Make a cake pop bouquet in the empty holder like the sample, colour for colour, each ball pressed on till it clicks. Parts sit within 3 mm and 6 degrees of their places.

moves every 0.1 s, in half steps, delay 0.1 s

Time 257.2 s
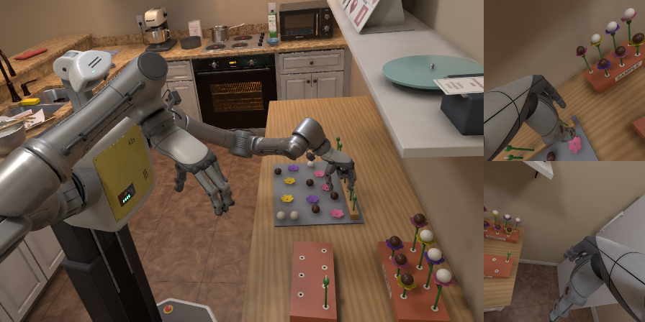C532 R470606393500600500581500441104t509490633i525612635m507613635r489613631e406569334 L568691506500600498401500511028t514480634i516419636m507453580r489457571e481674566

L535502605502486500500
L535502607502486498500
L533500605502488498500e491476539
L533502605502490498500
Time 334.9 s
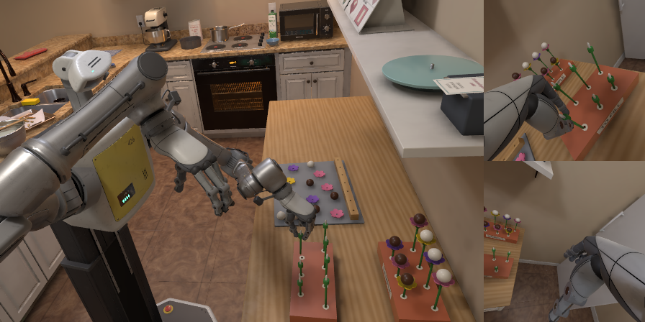C532 R470606393500600500581500441104t509490633i525612635m507613635r489613631e406569334 L526705459501600501413500549005t516466634i517439636m507452569r489453561e475689548

L500508498t499492498
L500502500500500498500t499492498
Lt499492498
Lt499492498
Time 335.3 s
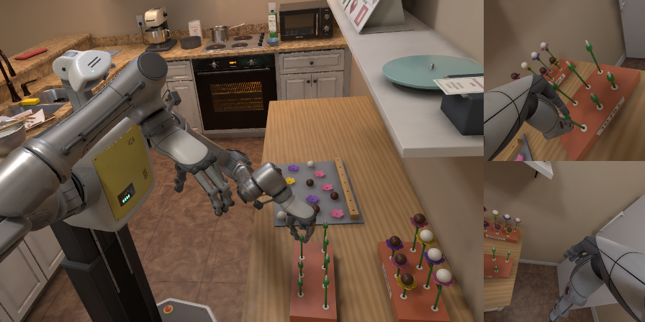C532 R470606393500600500581500441104t509490633i525612635m507613635r489613631e406569334 L527707458503600501413502549005t516466634i517439636m507452569r489453561e474690547

Lt499492498
Lt499492498
L500500500t499492498
L500504500t499492498e506496503
L500508500t499492498
L498508502t499492498
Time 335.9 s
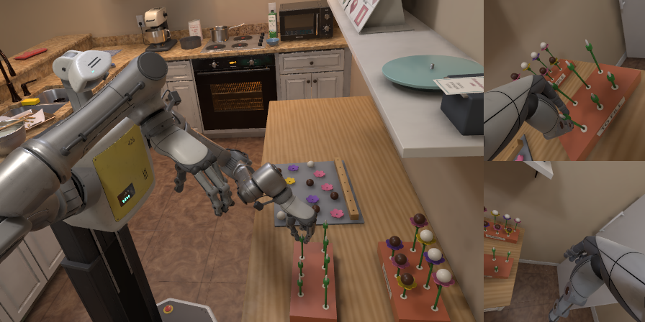C532 R470606393500600500581500441104t509490633i525612635m507613635r489613631e406569334 L527709458503600501413502549005t516466634i517439636m507452569r489453561e474690548

Lt499492498
L498500502t499493498
Lt499493498
Lt499492498
L498504502t499492498
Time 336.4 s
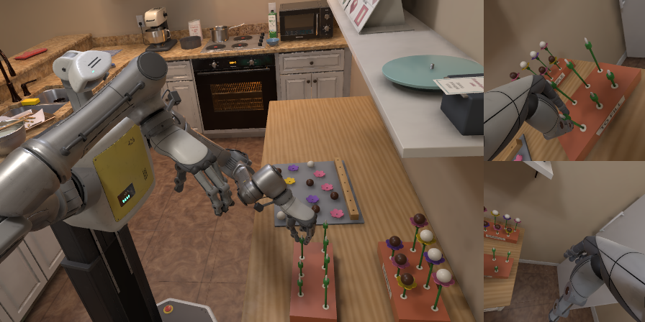C532 R470606393500600500581500441104t509490633i525612635m507613635r489613631e406569334 L527709458503600501413502549005t516467634i517439636m507452569r489453561e474690548

L498514502t499492498
L498522502t499492498
L498526502t499492498
L500524500t499492498
